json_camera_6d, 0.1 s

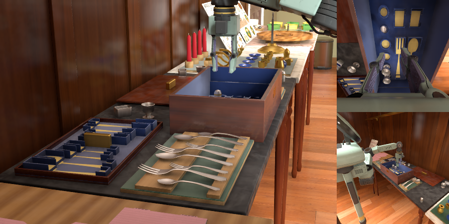R 166 -139 1433, 2 96 27, 95 7 -32, 39. Base. Camera 1197, -2 -96 -28
{"arm": {"position": [0.166, -0.139, 1.433], "rotation": [0.323, -0.264, 0.909, 0.946, 0.071, -0.316], "gripper": 0.039}, "base": [0.000, 0.000, 0.000]}

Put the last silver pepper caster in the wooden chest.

{"arm": {"position": [0.202, -0.155, 1.485], "rotation": [0.323, -0.272, 0.907, 0.946, 0.068, -0.316], "gripper": 0.039}, "base": [0.000, 0.000, 0.000]}
